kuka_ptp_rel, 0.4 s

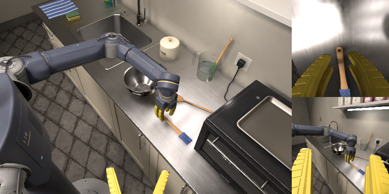R joints 26 36 28 138 -96 97 -31, 386 -247 375, 33 94 -7, 94 -33 -9, 110. L joints 78 26 -86 91 -135 108 141, 617 106 32, 0 0 -100, 94 35 0, 37. Camera 348 -449 943, 18 60 -78, 95 -30 -1

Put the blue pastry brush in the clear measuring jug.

R: GRIP(110.2)
L: PTP_REL {A1 -0.58, A2 0.04, A3 0.00, A4 -0.26, A5 -0.33, A6 -0.41, A7 0.44}
L: GRIP(36.0)
